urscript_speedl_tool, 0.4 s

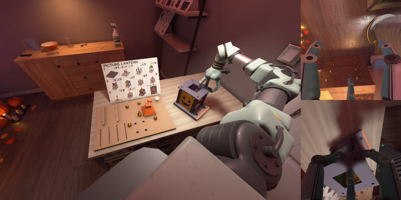R 377 467 569, -4 100 -1, -35 -2 -94, 51, tips 0 -28 146, 32 19 146, -31 18 146. L -568 368 -187, 0 100 0, 76 0 65, 142, tips 0 82 147, 71 -41 147, -71 -41 147. Base. Head -40 46. Camera 646, 0 72 70, 100 0 0

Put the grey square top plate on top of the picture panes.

speedl(in_tool([0.000, -0.001, 0.024, 0.00, 0.00, 0.00]), a=5) # right
rq_move(190) # right
set_thumb([0.000, 0.000, 0.000]) # right
set_index([0.000, 0.000, 0.000]) # right
set_middle([0.000, 0.000, 0.000]) # right
speedl(in_tool([0.000, 0.000, 0.000, 0.00, 0.00, 0.00]), a=5) # left
rq_move(0) # left
set_thumb([0.000, 0.000, 0.000]) # left
set_index([0.000, 0.000, 0.000]) # left
set_middle([0.000, 0.000, 0.000]) # left
set_base([0.000, 0.000, 0.000])
set_head([0.00, 0.00])
